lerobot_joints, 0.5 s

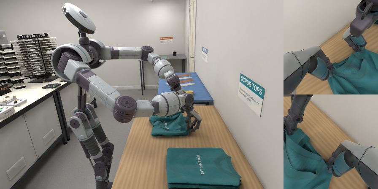R joints 66 29 -69 74 52 -68 32, 772 -116 40, -30 -6 -95, 93 20 -30, 0, tips 22 45 153, 31 64 155, 6 61 153. L joints 94 31 -109 90 58 -56 69, 738 57 111, -17 1 -98, -98 9 17, 0, tips 20 -51 153, 30 -62 155, 7 -58 152. Torso joints 558. Base. Camera 609 -1318 763, -13 93 -35, 99 11 -7
{"right_j1.pos": 65.9, "right_j2.pos": 28.7, "right_j3.pos": -69.3, "right_j4.pos": 74.0, "right_j5.pos": 51.6, "right_j6.pos": -68.2, "right_j7.pos": 31.6, "right_grip.pos": 0, "right_thumb_x.pos": 22.3, "right_thumb_y.pos": 44.9, "right_thumb_z.pos": 153.0, "right_index_x.pos": 30.8, "right_index_y.pos": 63.5, "right_index_z.pos": 155.3, "right_middle_x.pos": 6.1, "right_middle_y.pos": 61.5, "right_middle_z.pos": 152.9, "left_j1.pos": 93.8, "left_j2.pos": 30.7, "left_j3.pos": -109.3, "left_j4.pos": 90.4, "left_j5.pos": 57.6, "left_j6.pos": -55.5, "left_j7.pos": 69.5, "left_grip.pos": 0, "left_thumb_x.pos": 19.7, "left_thumb_y.pos": -51.1, "left_thumb_z.pos": 152.6, "left_index_x.pos": 30.2, "left_index_y.pos": -62.2, "left_index_z.pos": 154.8, "left_middle_x.pos": 7.0, "left_middle_y.pos": -57.8, "left_middle_z.pos": 152.1, "t1.pos": 558.4, "forward.pos": 0.0, "left.pos": 0.0, "turn_left.pos": 0.0}

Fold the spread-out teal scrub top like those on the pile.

{"right_j1.pos": 66.0, "right_j2.pos": 28.7, "right_j3.pos": -69.3, "right_j4.pos": 74.0, "right_j5.pos": 51.6, "right_j6.pos": -68.3, "right_j7.pos": 31.6, "right_grip.pos": 0, "right_thumb_x.pos": 25.5, "right_thumb_y.pos": 80.8, "right_thumb_z.pos": 137.1, "right_index_x.pos": 28.5, "right_index_y.pos": 36.4, "right_index_z.pos": 142.2, "right_middle_x.pos": 7.1, "right_middle_y.pos": 53.1, "right_middle_z.pos": 147.6, "left_j1.pos": 94.1, "left_j2.pos": 30.7, "left_j3.pos": -109.9, "left_j4.pos": 89.6, "left_j5.pos": 58.4, "left_j6.pos": -53.7, "left_j7.pos": 68.2, "left_grip.pos": 0, "left_thumb_x.pos": 26.3, "left_thumb_y.pos": -85.8, "left_thumb_z.pos": 136.0, "left_index_x.pos": 28.1, "left_index_y.pos": -36.6, "left_index_z.pos": 142.2, "left_middle_x.pos": 7.1, "left_middle_y.pos": -50.9, "left_middle_z.pos": 148.4, "t1.pos": 558.1, "forward.pos": -0.1, "left.pos": 0.0, "turn_left.pos": 0.0}
